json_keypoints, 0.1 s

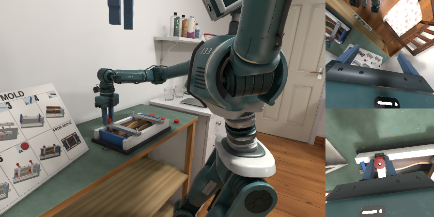R 503 -184 922, 0 0 -100, -41 -91 0, 29. L 331 251 1309, 0 0 -100, 0 100 0, 110. Base. Camera 223 721 1262, 3 -96 -28, -100 -4 4
{"right": {"points": [503.6, -183.9, 1042.0, 513.0, -161.8, 921.9, 493.1, -206.3, 922.0]}, "left": {"points": [330.4, 251.4, 1428.9, 330.5, 316.4, 1308.9, 330.6, 186.4, 1308.9]}, "base": [0.0, 0.0, 0.000]}

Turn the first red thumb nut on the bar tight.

{"right": {"points": [506.4, -183.0, 1042.0, 517.7, -167.6, 921.9, 494.0, -198.4, 922.0]}, "left": {"points": [331.7, 251.7, 1428.5, 331.7, 316.7, 1308.5, 331.8, 186.7, 1308.5]}}
